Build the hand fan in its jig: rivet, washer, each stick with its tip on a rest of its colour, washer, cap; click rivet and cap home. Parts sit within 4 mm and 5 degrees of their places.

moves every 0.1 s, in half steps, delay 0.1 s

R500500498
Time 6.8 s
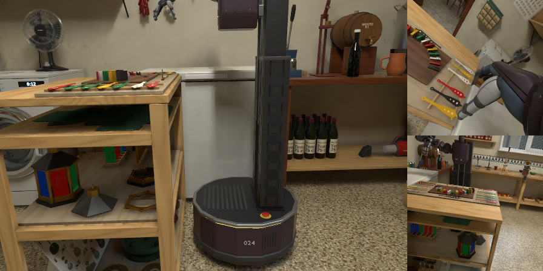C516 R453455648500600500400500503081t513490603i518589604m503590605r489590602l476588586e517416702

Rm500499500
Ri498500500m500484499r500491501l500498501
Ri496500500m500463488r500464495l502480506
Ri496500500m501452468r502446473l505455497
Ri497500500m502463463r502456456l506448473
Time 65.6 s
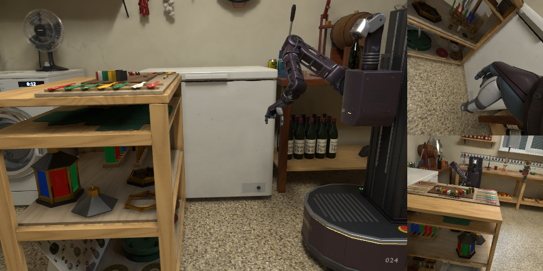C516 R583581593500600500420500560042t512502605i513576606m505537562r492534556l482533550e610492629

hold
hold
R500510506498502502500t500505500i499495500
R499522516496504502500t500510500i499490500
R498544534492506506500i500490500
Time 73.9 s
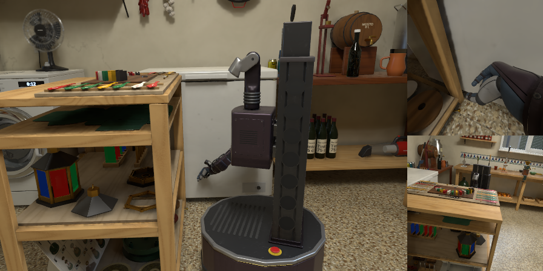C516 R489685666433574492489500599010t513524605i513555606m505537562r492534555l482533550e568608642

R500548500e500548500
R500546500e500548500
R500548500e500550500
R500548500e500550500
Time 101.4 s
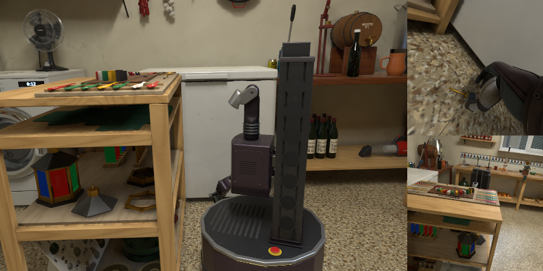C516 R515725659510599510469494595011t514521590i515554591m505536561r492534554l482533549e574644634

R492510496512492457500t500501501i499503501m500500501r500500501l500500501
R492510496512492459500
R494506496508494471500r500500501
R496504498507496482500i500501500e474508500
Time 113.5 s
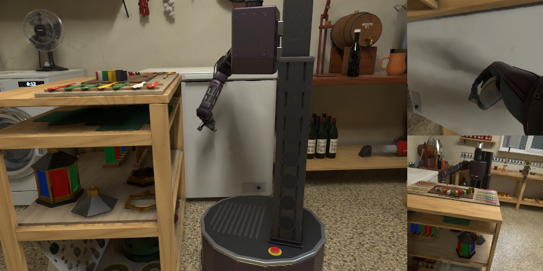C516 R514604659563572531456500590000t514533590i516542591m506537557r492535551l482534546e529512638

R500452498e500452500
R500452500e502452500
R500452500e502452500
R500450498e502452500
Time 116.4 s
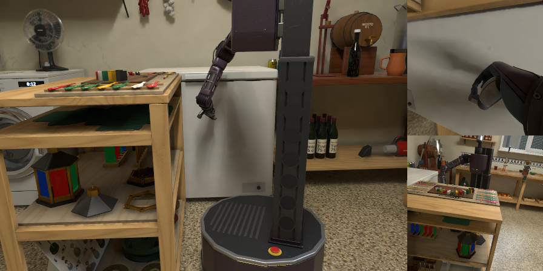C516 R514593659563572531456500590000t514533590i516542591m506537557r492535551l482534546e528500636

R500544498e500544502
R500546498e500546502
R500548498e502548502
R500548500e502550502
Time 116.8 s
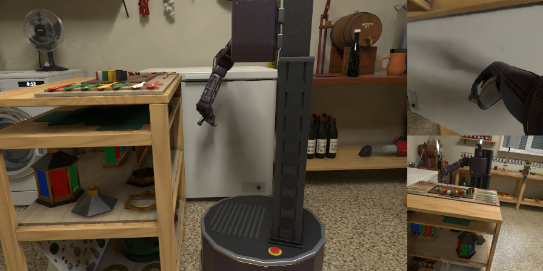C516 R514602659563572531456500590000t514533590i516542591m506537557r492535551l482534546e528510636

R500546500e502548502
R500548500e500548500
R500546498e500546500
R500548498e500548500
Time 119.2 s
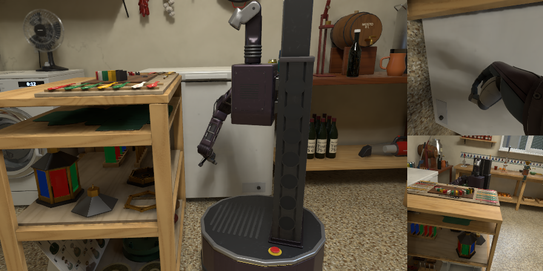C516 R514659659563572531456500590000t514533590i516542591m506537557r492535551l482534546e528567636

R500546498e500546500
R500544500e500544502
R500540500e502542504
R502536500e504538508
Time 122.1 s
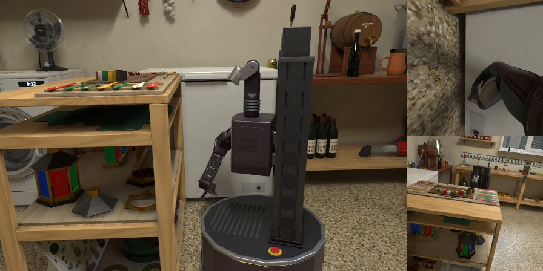C516 R514710659563572531456500590000t514533590i516542591m506537557r492535551l482534546e528617636

R500544498e500546502
R500548500e500548500
R500548500e500548500
R500548500e500548500
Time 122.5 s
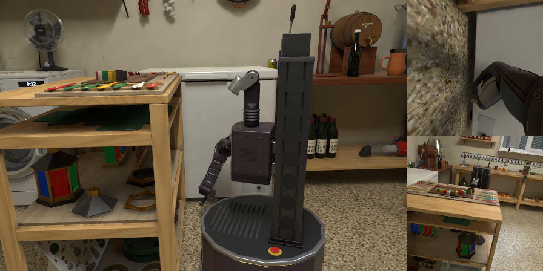C516 R514718659563572531456500590000t514533590i516542591m506537557r492535551l482534546e528627636

R500542500e502544504
R500536500e504538508
R500524500e504528506
hold
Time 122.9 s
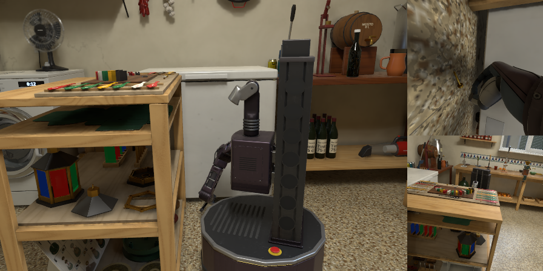C516 R514726659563572531456500590000t514533590i516542591m506537557r492535551l482534546e528634637

R500502500
hold
hold
hold
Rt500502500i500499500
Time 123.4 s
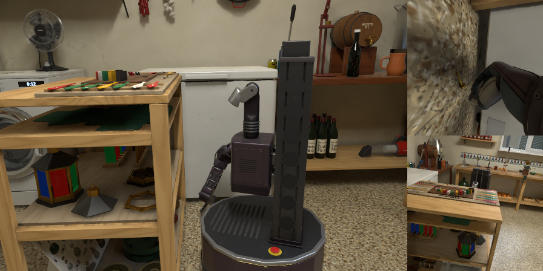C516 R514726659563572531456500590000t514533590i516542591m506537557r492535551l482534546e528635637

Rt500497504i498506507m500500501r500499500
Rt499483513i496523514m500499503r500499501
Rt498467515i495537513m500499503r499500502l500500501
Rt499463509i497539505m500499503r500500502l500499502
Rt500475502i501525499m500500503r500500502l500499503
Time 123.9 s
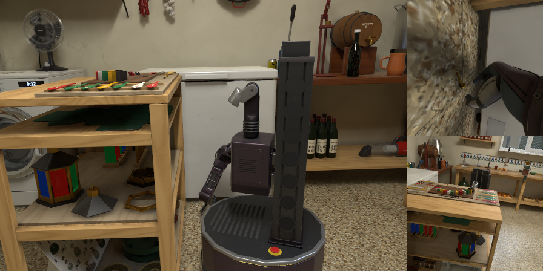C516 R514726659563572531456500590040t513505606i511578606m506536560r492535552l482533547e528635637

Rt500486498r500500502
Rt500493498
Rr500500502l500500501
Ri500502499
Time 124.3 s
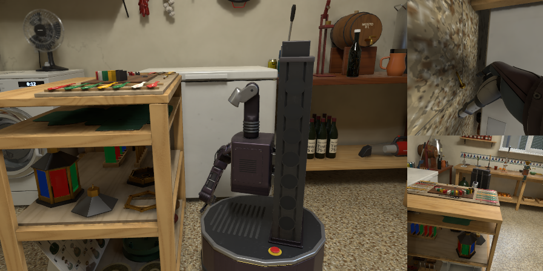C516 R514726659563572531456500590059t513490603i513587605m506536562r492535554l482533549e528635637

R500500500t500513501i500488501r500499501
R500504502t500516501
R500506502t500515501i500488500
R500506502500502498500t500512500i500491499
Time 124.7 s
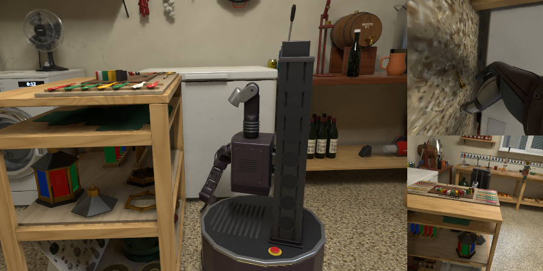C516 R514727659563572531456500590039t513504605i513575606m506536562r492534555l482533550e528635637

R500504502502502498500t500513500i500489500
R500504502502502498500t500513500i500488500
R500506502502502498500t500501500i500498500l501500500
R500506502t500504499i500494499m500500499r500500499l501500499
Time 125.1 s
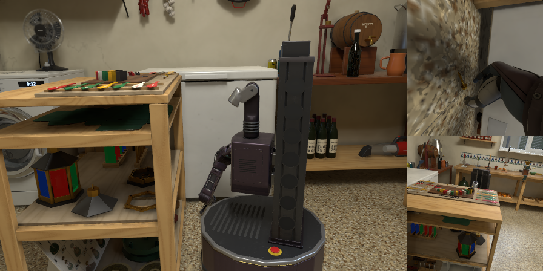C516 R514728660564570530458500591022t513516605i513564605m506536562r492534555l482533550e527636636

R500506502500502498500t500502500i500495500m500500501r500500501l501500500
R500504502i500495500r500500501
R500506502502502498500t499500500i500500501r500500501l500500501
R500506502t500506499i500495499m500500499r500500499l500500499
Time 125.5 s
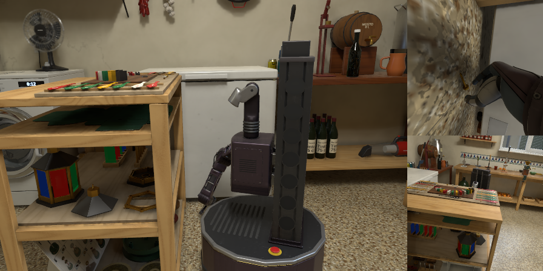C516 R514729660566569530459500591017t513518605i513560606m506536563r492534556l482533550e527638635

R500506502502500498500t499500500i500499500m499500500r500500499l500500501
R500504502500500498500t500505499i500495499m500500499l500500499
R500506502500502498500t500499500i500501500m500500501l500500501
R500506502502502498500
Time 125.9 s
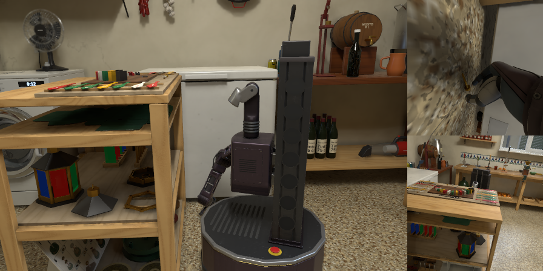C516 R514730661567569530459500591012t513522604i513556605m505536562r492534555l482533550e526639633

R500506502502502498500
R500504504
R500504502
R500506500
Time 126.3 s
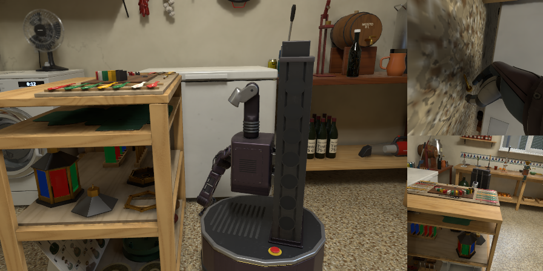C516 R514732661567568529460500592014t513520604i513558605m506536563r492534555l482533550e525641632

R500506500
R500506500
R500504500
hold
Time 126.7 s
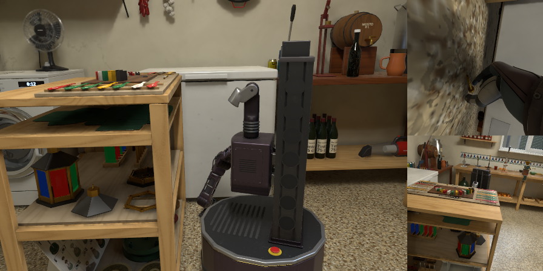C516 R514733661568568530460500592015t513520604i513558605m506536563r492534555l482533550e525642631

R500502500
hold
Rt500500501
Rt501503500i500498500m500500499
Rt501507499i501494499m500500498r500500498l500500498
Rt501508499i501493499m500500497l501500498
Rt501505499i501495499m500500497r500500497
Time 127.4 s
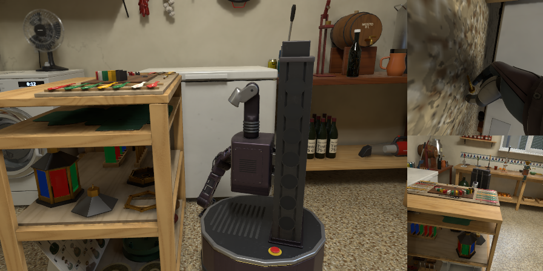C516 R514733661567568530460500592011t512523604i513557605m506536561r492534554l482533549e525642631

R502500498500500498500t501500500i500498500m500500497l501500498
Ri500501500
Rt500497500r500501499l500501499
R500500500r500501500
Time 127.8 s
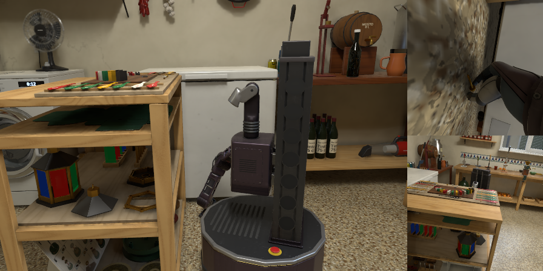C516 R515733661568567530460500592008t512525604i513555605m506536558r492534552l483533547e525642631

Rt500497500i500501500m500500501
Rt500502500i500498500r500500501l500500501
R498498500t501507499i501493499
Rt501512497i501489497m500501498r500500498l500500499
R498496500t501511497i502489497m500500497l500500498
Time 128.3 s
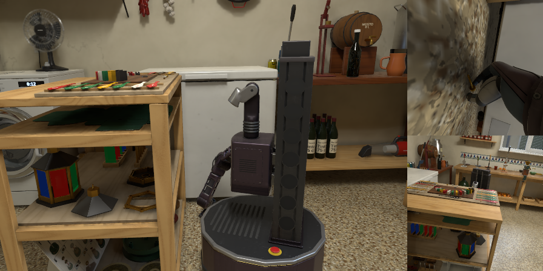C516 R514733661568567530460500592005t513527603i513553604m506536559r492534553l482533548e525642631

Rt501507498i501493498
Rt500502500i500497500m500500497r500500498l500500498
Rt500501500i500499500r500501498
Rm500501499l500501499
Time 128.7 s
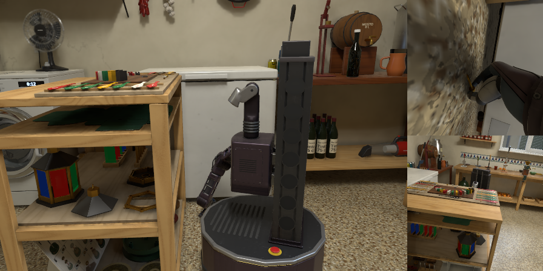C516 R514733661568567530460500592003t513528603i513551604m506537555r492534550l482534545e525642631

Rt500503499i500497499
hold
R500498500t500503500m500500501r499500501
R500494500
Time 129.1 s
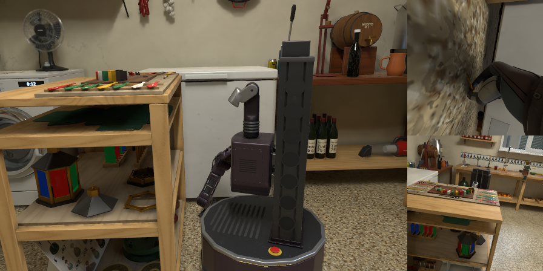C516 R514733661568567530460500592004t513528603i513551604m506537555r492535549l482534545e525642631

R500490500
R500486500
R500482502t501504499i501496499
R500478500
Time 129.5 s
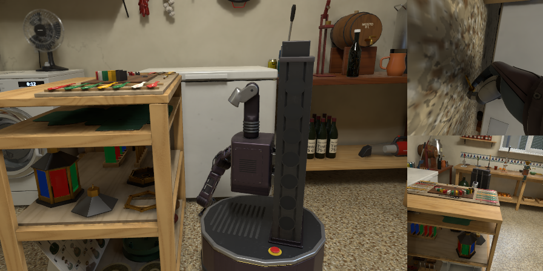C516 R514730661568567530460500592004t513528604i513551604m506537555r491535549l482534545e526640633

R500476500e499478514
R500482500t500504499
hold
hold
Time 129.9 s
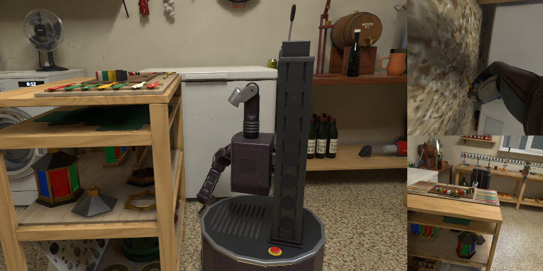C516 R514727661568567530460500592004t513528604i514551604m506537555r491535549l482534545e525637635

hold
hold
R500498500500500502500
R500498500498500506500
R502496500495500510500
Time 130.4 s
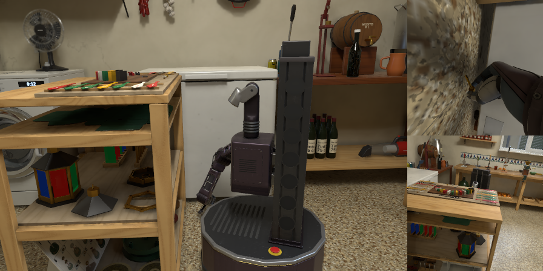C516 R514727661568568529460500592004t513528604i514551604m506537555r491535549l482534545e526637635

R502496502493500516500
R502494502489498523500
R502494502486498527500
R504494502484496531500
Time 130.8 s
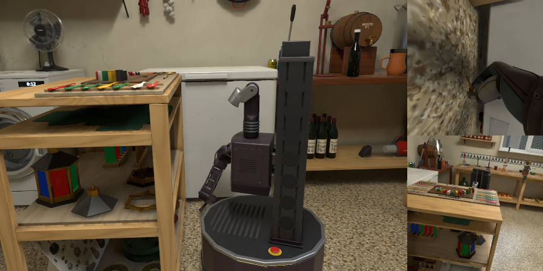C516 R514727661559577526459501591004t513528604i514551604m506537555r491535549l482534545e531632640

R504494502482498535500
R504494502482498537500
R504494502482498537500
R504494504482496535500
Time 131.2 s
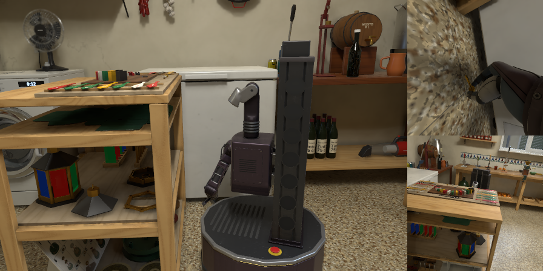C516 R514726661536592515457502590004t513528604i514551604m506537555r491535549l482534545e542627645

R506494504482496535500
R506494502482496537500
R506494502482498537500
R506496502482498535500t501504499
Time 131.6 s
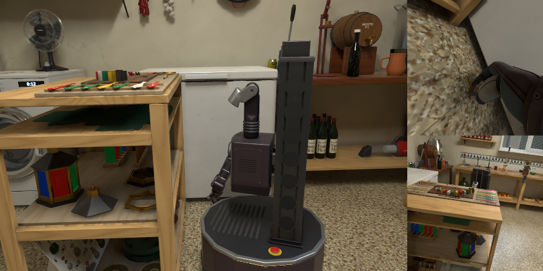C516 R514726661513599504455502589004t513528604i514551604m506537555r491535549l482534545e552623647

R504496504482498535500
R504496504482496537500
R504496504480496537500
R506496502480498537500
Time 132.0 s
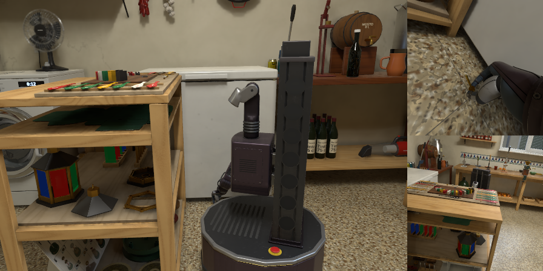C516 R514725661492599493453502588004t513528604i514551604m506537555r491535549l482534545e560621648

R504498500482498535500
R500502494484498529500e539518488
R500500498489498521500t500504499
R498500498491498517500
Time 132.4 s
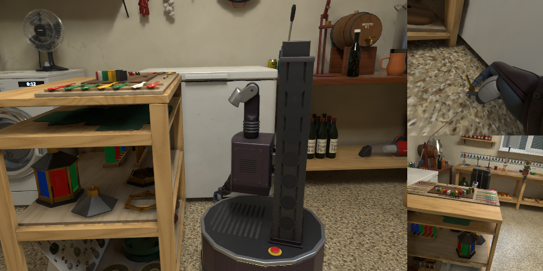C516 R514725660472594481451503587004t513528604i514551604m506537555r491535549l482534545e567624646

R496498498493498516500
R500498500493498516500
R502496504493498518500r500500499
R500494508491500521500
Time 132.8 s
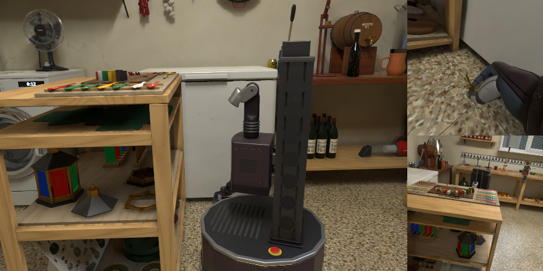C516 R513725660463590475449503586004t513528604i514551604m506537555r491535549l482534545e579632639

R507496510491502523500
R513496511489502523500e547612379
R519500511487502525500t501505498i500495499e515604387
R508498506488500527500t501504499i500496500m500500499
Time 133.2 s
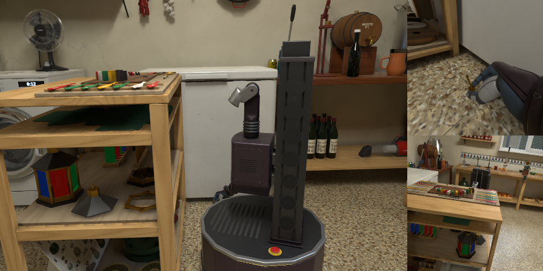C516 R515725661450580468448502586003t513528604i513551605m506537555r491535549l482534545e589651619

R500498502489498525500
R496496500493498518500t500504499i501495499
R498496500497500512500t500505499i501494498m500500501
hold
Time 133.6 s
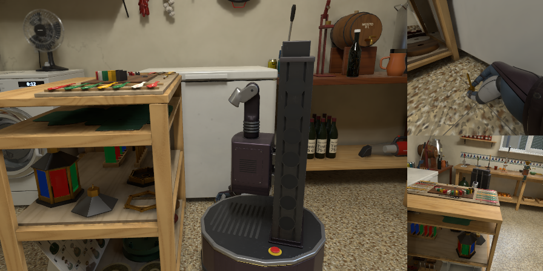C516 R515724661441572463448500585003t513528604i513551605m506537554r491535549l482534545e585658612

hold
hold
hold
hold
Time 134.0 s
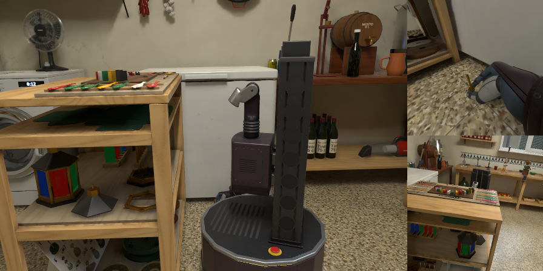C516 R515724661439570463448499585003t513528604i513551605m506537556r491535549l482534545e585658612

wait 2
R500498500
R500492500e496492500
R500484500e496484500
R498476500e496476500
R500470500e498472500
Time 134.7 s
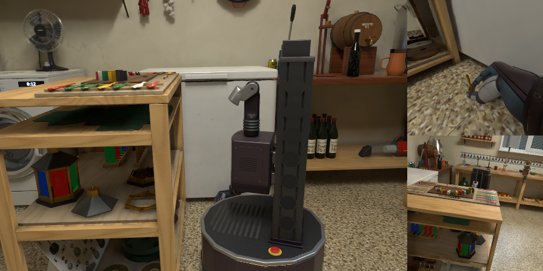C516 R515721661439570463448499585003t513528604i513551605m506537556r491535549l482534545e585655612

R500462500e498464500
R500456500e498458500
R500450500e500452502
R500444500e504448502
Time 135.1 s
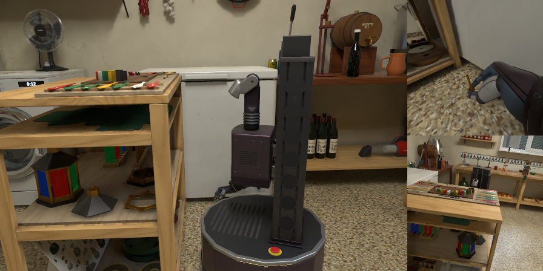C516 R515713662439570463448499585003t513528604i513551605m506537556r491535549l482534545e585647612

R500440500e508446504
R500444498e506448502
R500448498e502450502
R500450498e498452500
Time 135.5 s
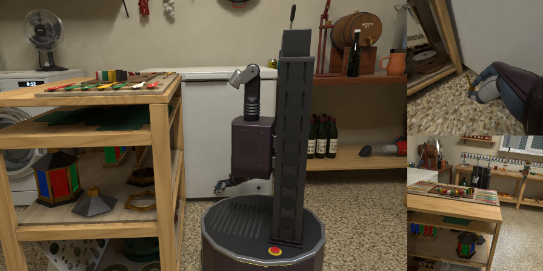C516 R515702661439571463448500585003t513528604i513551605m506537556r491535549l482534545e587637613

R498452500e496454500
R500452500e498454500
R500452500e500454500
R500452500e500454500
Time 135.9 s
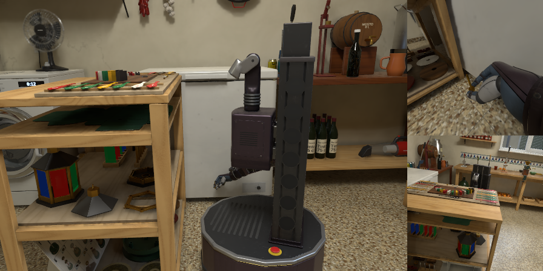C516 R515693661439571463448500585003t513528604i513551605m506537556r491535549l482534545e587628613

R500454500e496456500
R500454500e496454500
R500450498e500452500
R500450498e500452500
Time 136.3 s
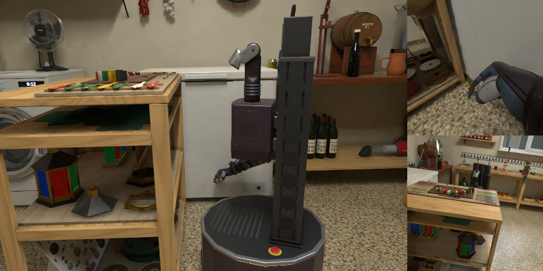C516 R515684662439570463448499585003t513528604i513551605m506537556r491535549l482534545e586619613

R500450498e500452500
R498452500e496454500
R498454500e496454500
R500452500e498454500
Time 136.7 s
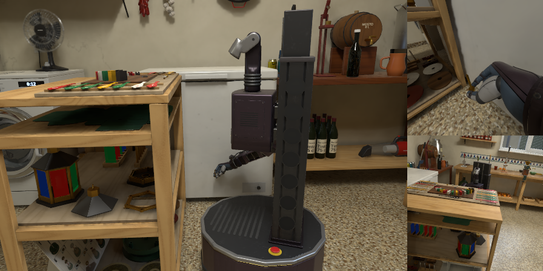C516 R515675662439571463448499585003t513528604i513551605m506537556r491535549l482534545e586609613

R500450500e500452500
R500452500e498454500
R500452498e500452502
R500452498e498454500
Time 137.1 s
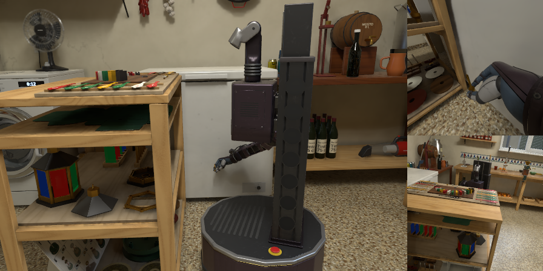C516 R515665662439570463448499585003t513528604i513551605m506537556r491535549l482534545e586600613

R500450500e500452500
R498452500t499506499e496456500
R500452500e498454500
R500452498e498454500
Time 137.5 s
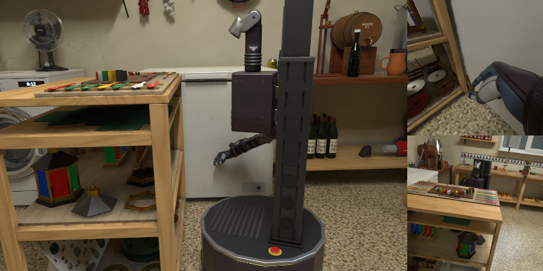C516 R515656662439571463448499585003t512528604i513551605m506537556r491535549l482534545e586591613

R500450498e498452500
R498448498e500450502
R498450500e498452502
R500454500e496454500
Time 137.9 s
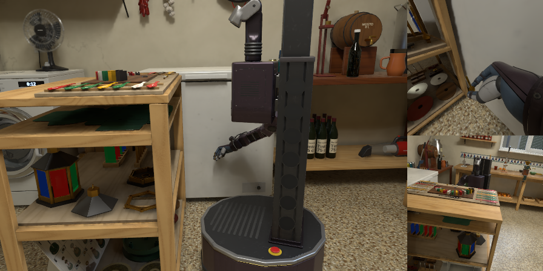C516 R515647661439571463448500585003t512528604i513551605m506537556r491535549l482534545e587581613

R500452500e498452500
R500450498e498452500
R500450498e498452500
R500450500e496452500
